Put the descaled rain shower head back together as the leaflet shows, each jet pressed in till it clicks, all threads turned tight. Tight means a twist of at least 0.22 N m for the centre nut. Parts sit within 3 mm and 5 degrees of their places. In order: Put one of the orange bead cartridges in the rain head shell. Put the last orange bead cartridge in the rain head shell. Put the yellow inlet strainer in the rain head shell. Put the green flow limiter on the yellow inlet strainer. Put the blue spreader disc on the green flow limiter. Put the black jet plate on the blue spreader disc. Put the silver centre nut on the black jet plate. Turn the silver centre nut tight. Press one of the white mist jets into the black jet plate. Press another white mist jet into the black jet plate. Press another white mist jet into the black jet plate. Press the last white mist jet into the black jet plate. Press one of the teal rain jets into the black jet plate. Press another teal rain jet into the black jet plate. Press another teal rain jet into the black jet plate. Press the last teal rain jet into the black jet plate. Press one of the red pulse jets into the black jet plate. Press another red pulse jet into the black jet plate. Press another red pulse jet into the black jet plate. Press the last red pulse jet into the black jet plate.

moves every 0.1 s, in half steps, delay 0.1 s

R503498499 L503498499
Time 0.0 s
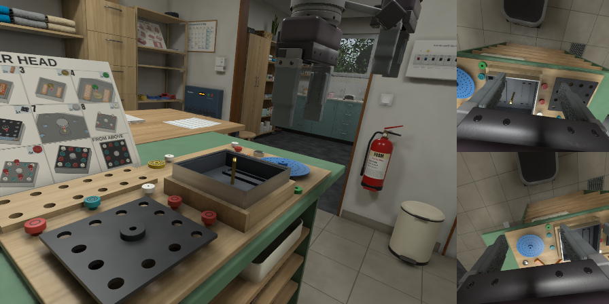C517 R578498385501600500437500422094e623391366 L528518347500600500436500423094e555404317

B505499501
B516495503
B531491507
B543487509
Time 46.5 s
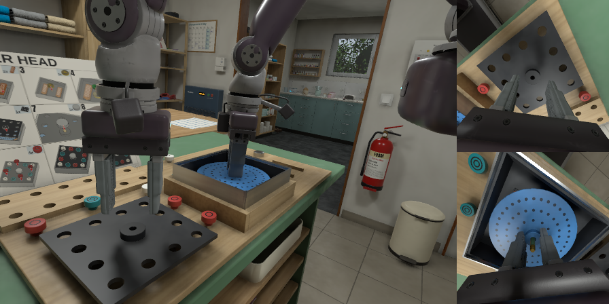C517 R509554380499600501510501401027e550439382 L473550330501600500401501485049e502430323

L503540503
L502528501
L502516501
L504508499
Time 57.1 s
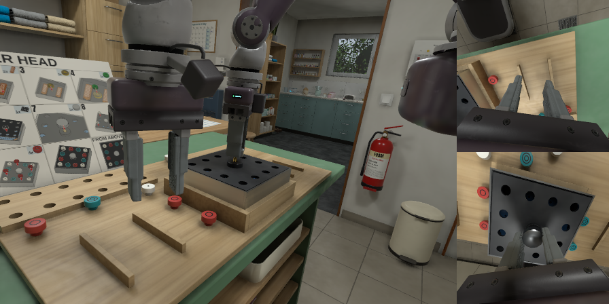C517 R508543380500600500521500598035e553431383 L483541324501600501413501450039e510419319

hold
L502498501
hold
R504500499
R504502499
R504502499
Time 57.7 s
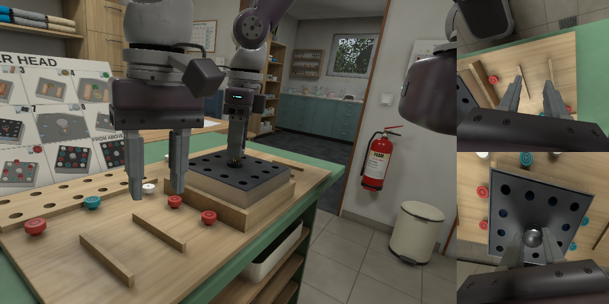C517 R509543380500600500521500598035e553431383 L483540324501600501413501450039e510419320

R504502499500508500500
R504504499500546500500
R502504501500586500500
R502502501500606500500
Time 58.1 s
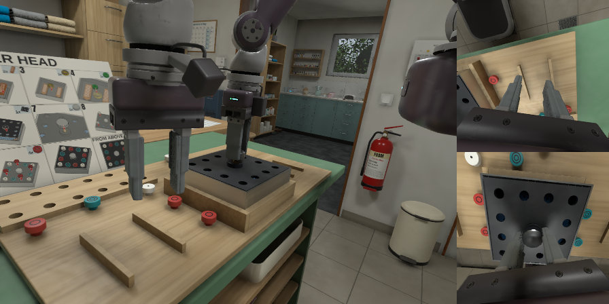C517 R509544379500600500543500590035e553432383 L483540324501600501413501450039e510419320

R503502499498610499500
R504500499498610499500
R504500501500610500500
R503500499500610500500
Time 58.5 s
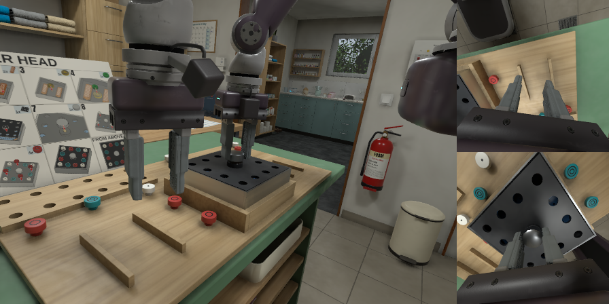C517 R509545380501600500595499531035e552433383 L483540324501600501413501450039e510419320

R503502499497612501500
R504504499497610501500
R504504499498610499500
R504502499498610499500
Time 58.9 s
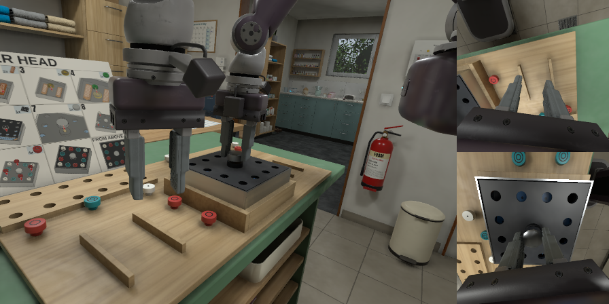C517 R508545380500600500587500451035e552433383 L483540324501600501413501450039e510419320

R504502499498610499500
R504502499498610499500
R504502499498610499500
R504502499498612499500
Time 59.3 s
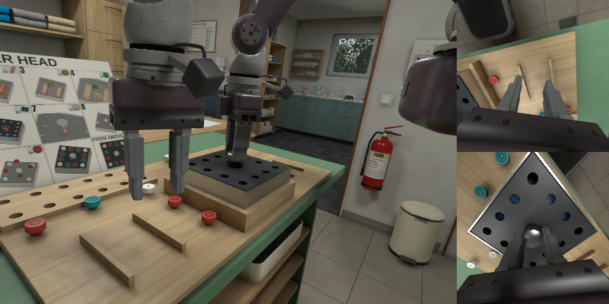C517 R508545380500600500534500406035e552433383 L483540324501600501413501450039e510419320

R504502499497612501500
R504502499497610501500
R504502499497610501500
R504502499497610501500
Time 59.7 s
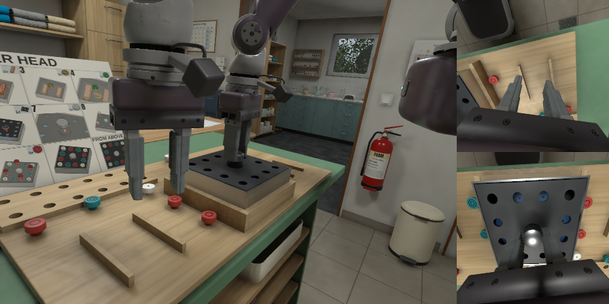C517 R508545380500600501453501412035e552433383 L483540324501600501413501450039e510419319

R504502499496610501500
R504502499496610501500
R504502499497610501500
R504502499497612501500
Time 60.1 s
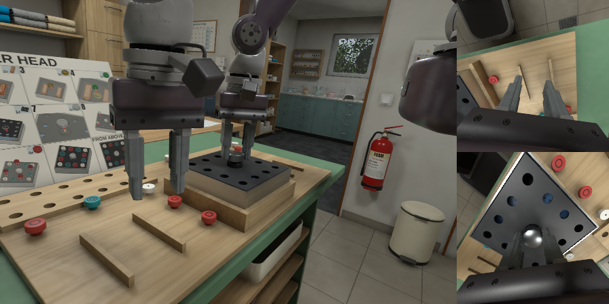C517 R509545380500600500401500484035e552433383 L483540324501600501413501450039e510419319

R504502499497612501500
R504500499499612502500
R504502499499610502500
R504502499499610502500
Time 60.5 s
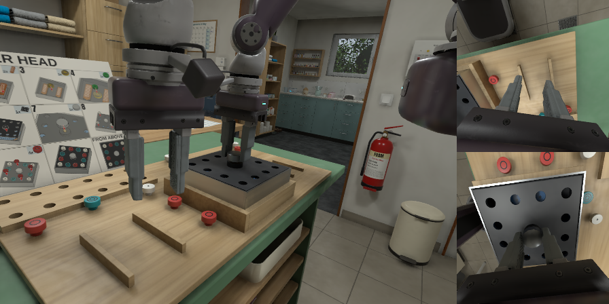C517 R509545380500600500415500553035e552433383 L483540324501600501413501450039e510419319

R504502499499604502500
R504500499499564502500
R504500499500524500500
R504500499500504500500
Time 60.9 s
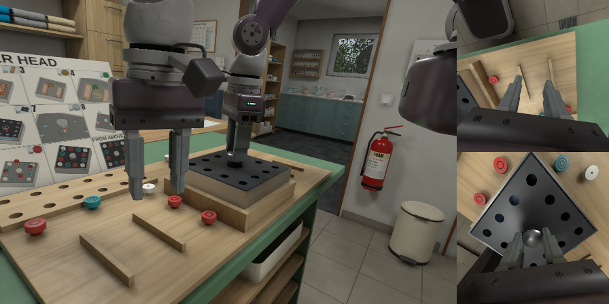C517 R509545380500600500469500595035e552433383 L483540324501600501413501450039e510419320

hold
R504502499500498500510
R504502499500500500509
hold
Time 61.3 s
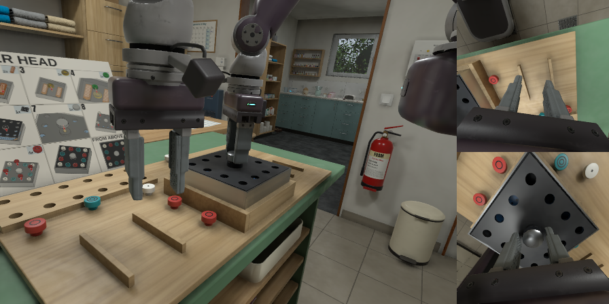C517 R509546380500600500470500595044e552433383 L483540324501600501413501450039e510419319

hold
R502498501500490500500
R502498501500450500500
R502498501500406500500
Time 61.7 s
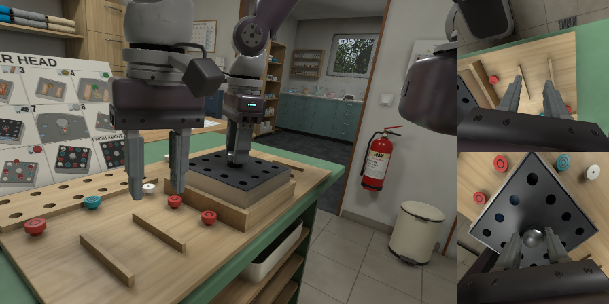C517 R509546380500600500463500593044e552434383 L483540324501600501413501450039e510419320

R502498501502386501500
R504498501502382501500
R504498499500382500500
R502498501500382500500
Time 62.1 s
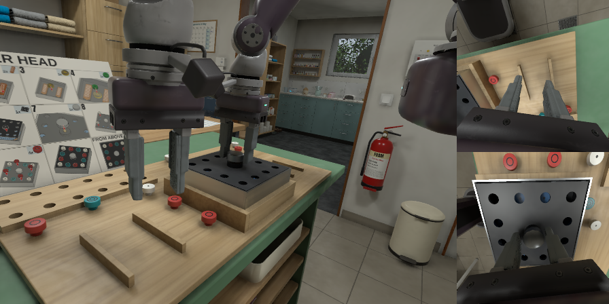C517 R509546380500600501406500535044e552434383 L483540324501600501413501450039e510419320

R502498501500380500500
R504498501500380500500
R504498501500382500500
R502498501502382501500
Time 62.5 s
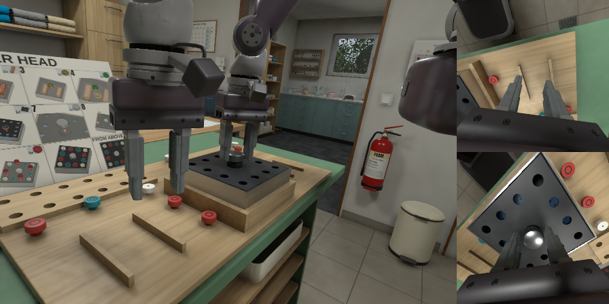C517 R509546380500600500414500449044e552434383 L483540324501600501413501450039e510419320

R503498499502382501500
R503498499500382500500
R502498501500382500500
R504498501502382501500
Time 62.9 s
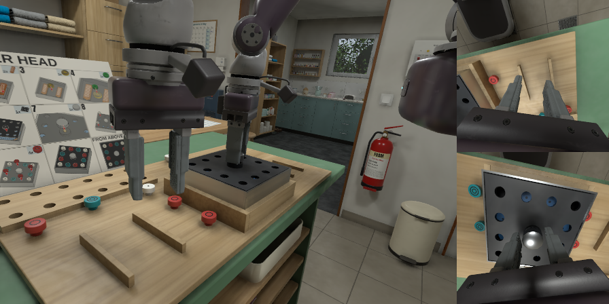C517 R509546379500600500474500404044e553434383 L483540324501600501413501450039e510419320

R504498501502382501500
R502498501502380501500
R502498501502382501500
R502498501502380501500
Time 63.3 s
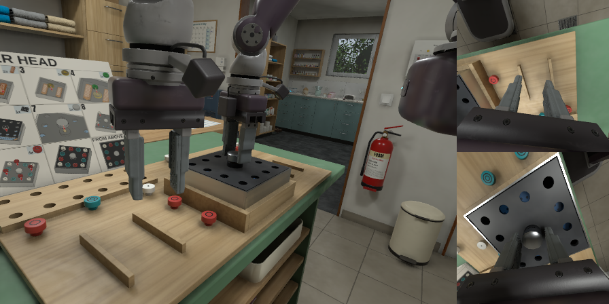C517 R509546380500600500567500425044e553434383 L483540324501600501413501450039e510419320

R502498501502380501500
R504498501502382501500
R504498499500380500500
R503498499500380500500
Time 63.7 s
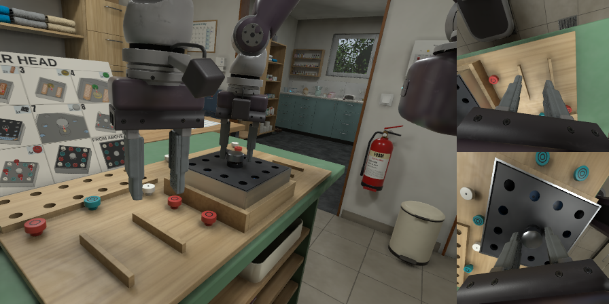C517 R509546380500600500600500493044e553434383 L483540324501600501413501450039e510419320

R502498501502382501500
R502500501502382501500
R504498501502382501500
R504498501500390500500
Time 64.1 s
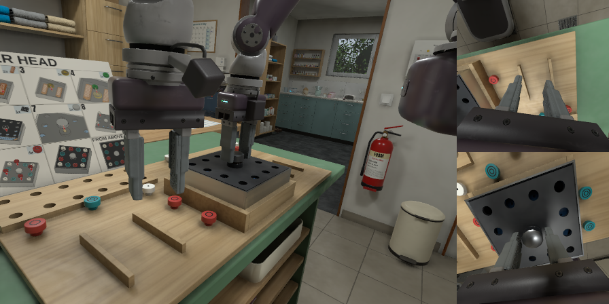C517 R509546380500600500568500573044e553434383 L483540324501600501413501450039e510419320

R502498501500430500500
R502498501499474502489
hold
hold
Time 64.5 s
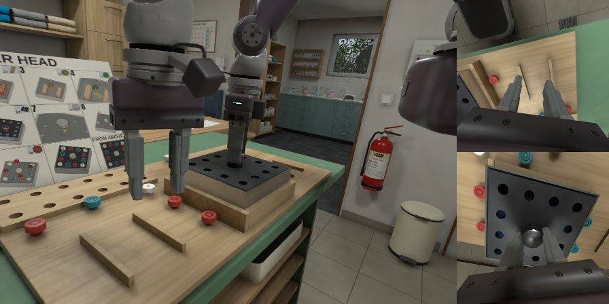C517 R509546380500600500521500598035e553434383 L483540324501600501413501450039e510419320

hold
R504498501500510500500
R504498501500550500500
R504498501498594499500
R504498501498614499500
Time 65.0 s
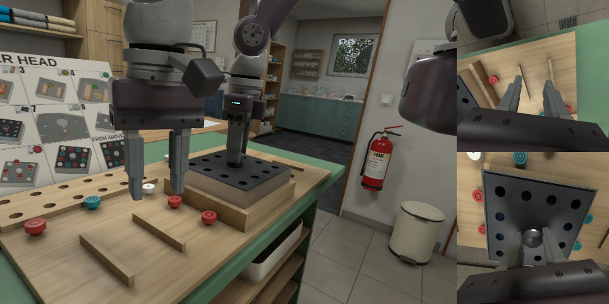C517 R509546380500600500536500593035e553434383 L483540324501600501413501450039e510419320

R504498501498618499500
R504498501500620500500
R504498501500622500500
R504498501498620499500
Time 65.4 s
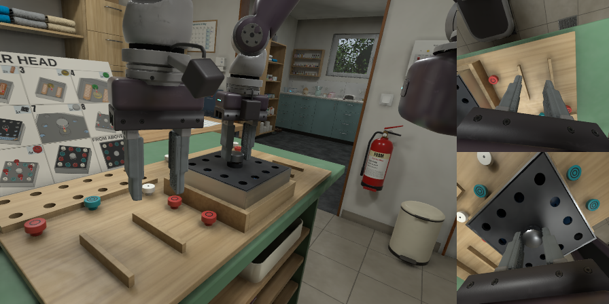C517 R509546379500600500594500534035e553434383 L483540324501600501413501450039e510419320

R506498502498618499500
R506498502500620500500
R506498502500620500500
R506498500498618499500
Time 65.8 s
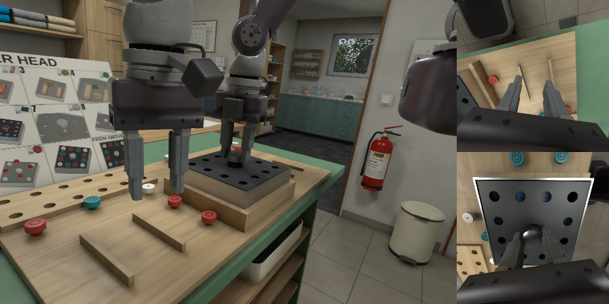C517 R508546380500600500585500448035e553434383 L483540324501600501413501450039e510419320

R508498501498620499500
R508500501498620499500
R508500501498618499500
R509500499498618499500
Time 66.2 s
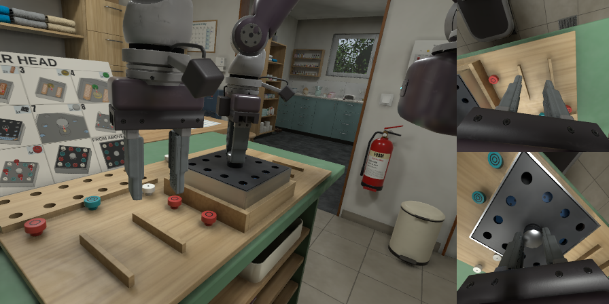C517 R508546380500600500513500401035e553434383 L483540324501600501413501450039e510419320

R509500499498620499500
R507500498498620499500
R507500498496620499500
R507500498496618499500
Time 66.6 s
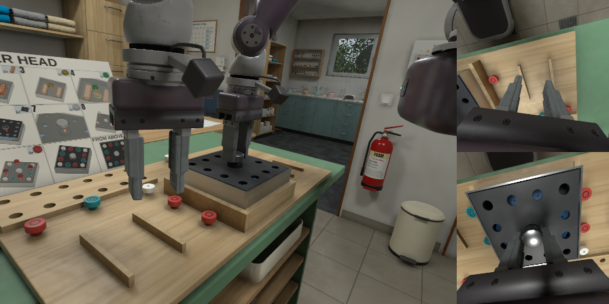C517 R508546380500600501432500427035e553434383 L483540324501600501413501450039e510419320

R507498498498618499500
R505498498498620499500
R505498498498618499500
R505498498497618501500
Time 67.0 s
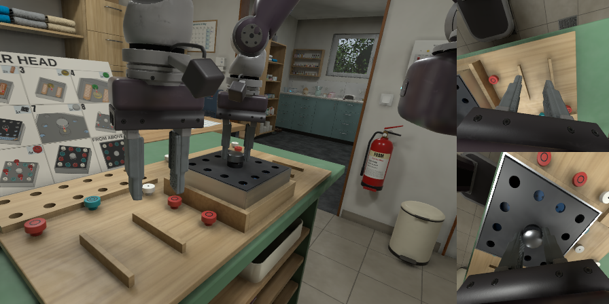C517 R509546380500600500400500496035e553434383 L483540324501600501413501450039e510419319

R505500498497620501500
R505498498498620499500
R503498497498610499500
R503498497498568499500
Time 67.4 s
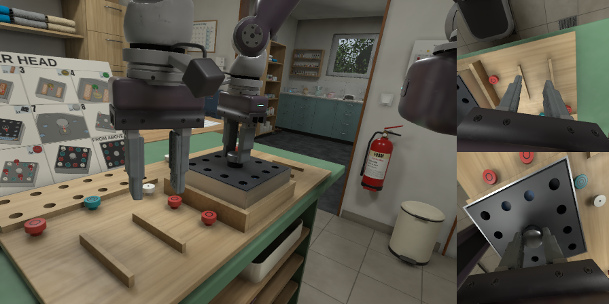C517 R509546380500600500434500575035e553434383 L483540324501600501413501450039e510419319

R503498499499526502500
hold
hold
R503498499500498500508
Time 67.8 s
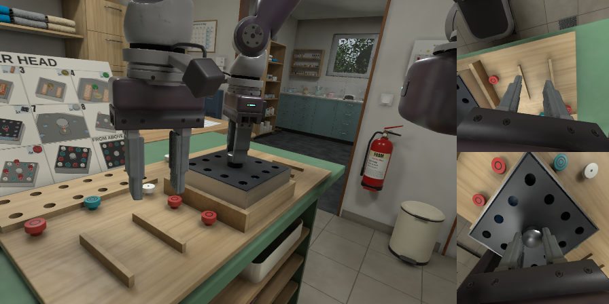C517 R509546380500600500471500596035e553434383 L483540324501600501413501450039e510419319

hold
hold
hold
R504498501500492500500
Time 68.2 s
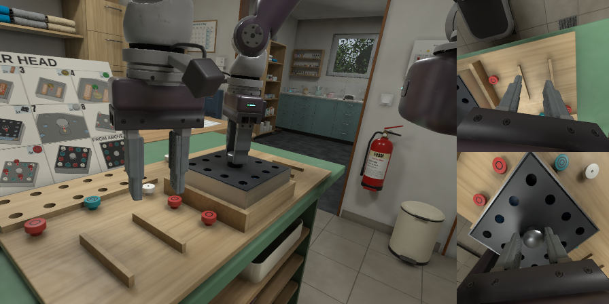C517 R509546380500600500470500595043e553434383 L483540324501600501413501450039e510419319

R504498501500452500500
R503498499500406500500
R503498499500384500500
R502498501500382500500
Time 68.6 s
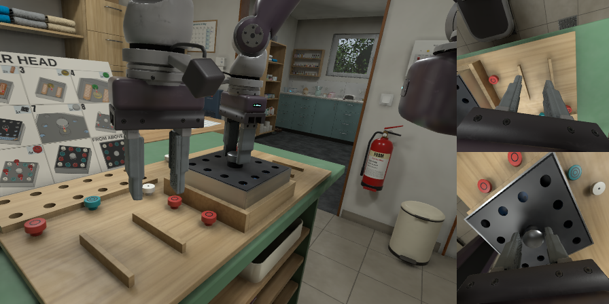C517 R509546380500600500448500585043e553434383 L483540324501600501413501450039e510419320

R504498501502382501500
R504498501502382501500
R503498499500382500500
R502498501500382500500
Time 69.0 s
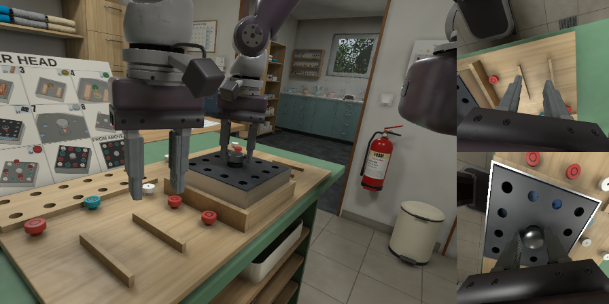C517 R509546380500600500400500502043e553434383 L483540324501600501413501450039e510419320

R502498501502382501500
R502498501502382501500
R503498499502380501500
R504498501500380500500
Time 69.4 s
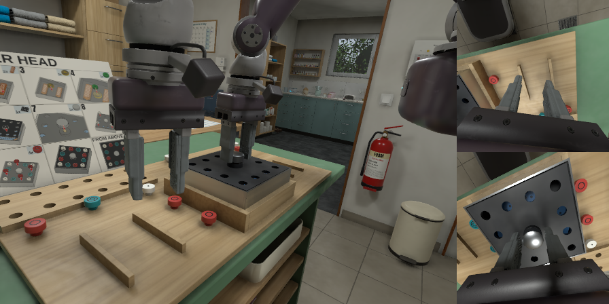C517 R509546380500600500435500424043e553434383 L483540324501600501413501450039e510419320

R504498501500382500500
R502498501502382501500
R502498501502380501500
R503498499502380501500
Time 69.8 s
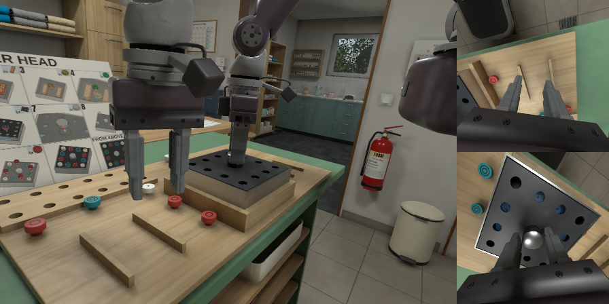C517 R509546380500600500506500400043e553434383 L483540324501600501413501450039e510419320

R503498499502380501500
R502498501502382501500
R502498501502382501500
R504498501502382501500
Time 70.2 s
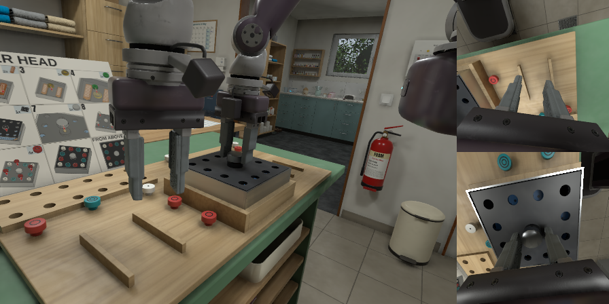C517 R509546379500600500588500452043e553434383 L483540324501600501413501450039e510419320

R504498501502382501500
R502498501500382500500
R502498501500380500500
R502498501502382501500
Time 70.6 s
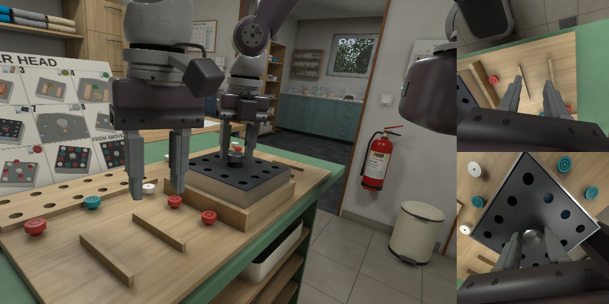C517 R509546379500600500593500537043e553434383 L483540324501600501413501450039e510419320

R503498499502382501500
R503498499502388501500
R502498501500432500500
R504498501500476500490
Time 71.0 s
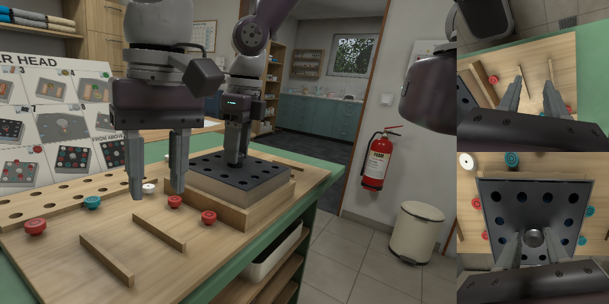C517 R509546379500600500532500595043e553434383 L483540324501600501413501450039e510419320

hold
hold
hold
R503498499500508500500
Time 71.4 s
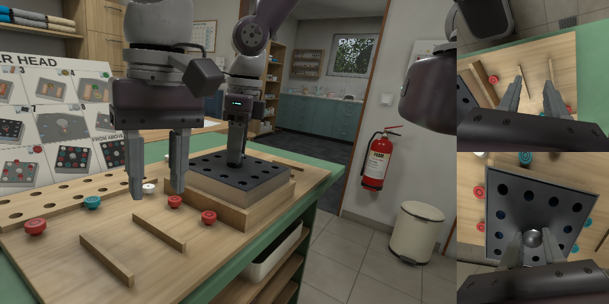C517 R509546380500600500522500598035e553434383 L483540324501600501413501450039e510419320

R503498499499548502500
R503498499497594501500
R503498499498616499500
R504498499498620499500
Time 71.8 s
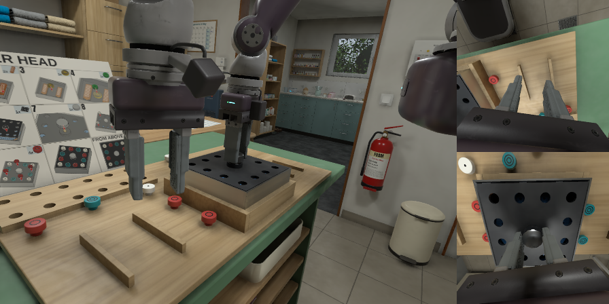C517 R509546379500600500554500584035e553434383 L483540324501600501413501450039e510419319

R504498499500620500500
R504498499498618499500
R504498499497618501500
R504498499497620501500
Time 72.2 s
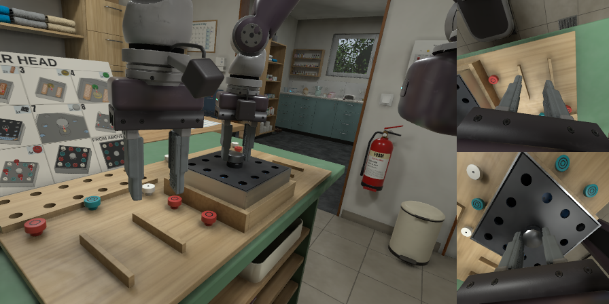C517 R509546379500600500599500512035e553434383 L483540324501600501413501450039e510419319

R504498499498620499500
R506498500498618499500
R506498500498618499500
R506498500498618499500
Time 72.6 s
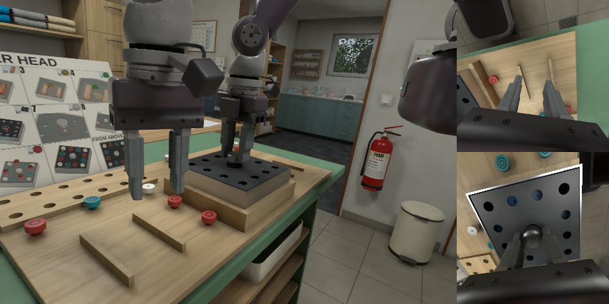C517 R508546379500600500572500430035e553434383 L483540324501600501413501450039e510419319

R506498500498620499500
R506498500498620499500
R507498498498620499500
R507498498498618499500
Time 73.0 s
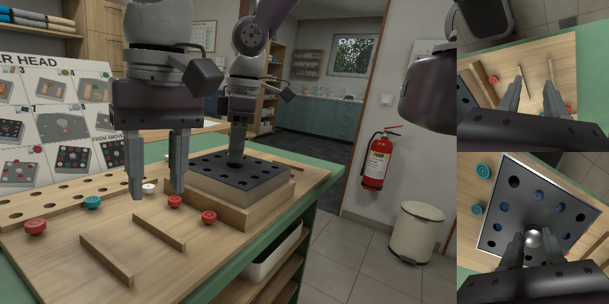C517 R508546380500600500491500400035e553434383 L483540324501600501413501450039e510419319

R507498498498618499500
R507498498498620499500
R505498498498618499500
R505498498496618501500
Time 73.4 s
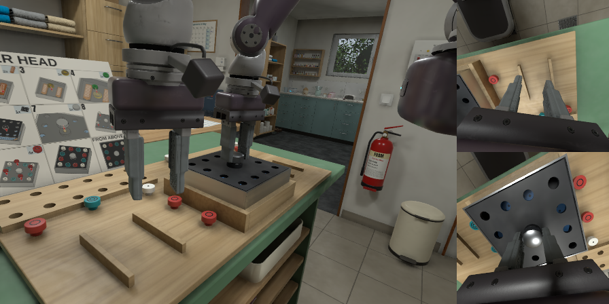C517 R508546380500600501417500444035e553434383 L483540324501600501413501450039e510419319

R505498498497618501500
R505498498498620499500
R505498498498618499500
R505498498497618501500
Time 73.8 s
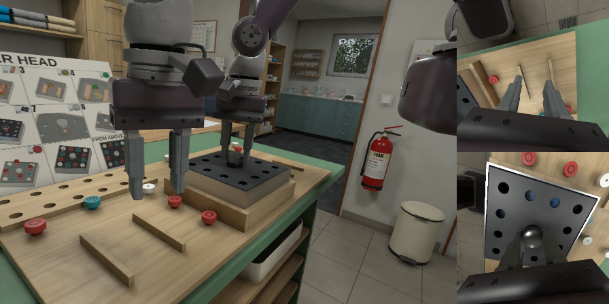C517 R509546380500600500404500529035e553434383 L483540324501600501413501450039e510419319

R505498498497618501500
R505498498498612499500
R505498498498572499500
R504498499500526500500
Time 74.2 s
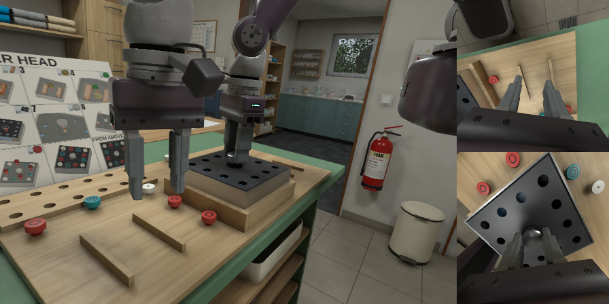C517 R509546380500600500459500591035e553434383 L483540324501600501413501450039e510419319

hold
hold
R503498499500500500508
hold
